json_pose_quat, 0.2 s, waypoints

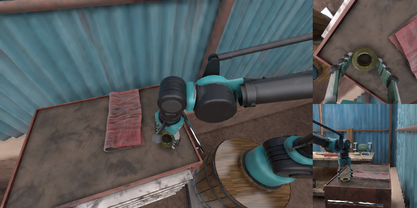R 294 447 32, 0 0 -100, 72 69 0, 72. Camera 62 498 537, 63 -3 -78, -5 -100 0
{"arm": {"position": [0.294, 0.447, 0.032], "rotation": [0.001, 0.391, 0.921, 0.001], "gripper": 0.072}}

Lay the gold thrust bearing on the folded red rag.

{"arm": {"position": [0.309, 0.468, 0.056], "rotation": [0.001, 0.413, 0.911, 0.001], "gripper": 0.062}}
